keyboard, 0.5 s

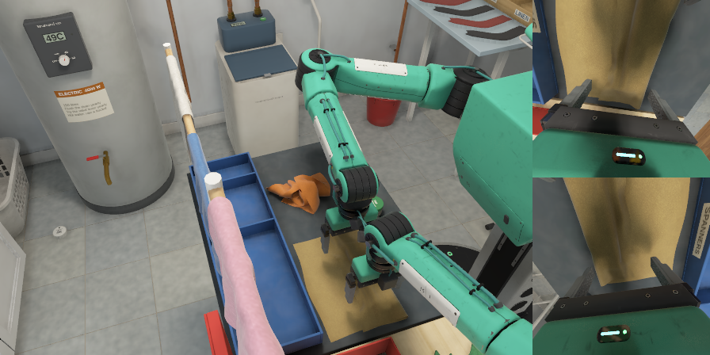R 160 870 621, -1 100 1, -96 0 -29, 106. L 200 870 488, -1 100 0, 96 1 29, 106. Base. Camera 923, -3 71 70, 100 5 0

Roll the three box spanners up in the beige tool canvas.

R> d14 f31 s3 L> d7 f31 w10
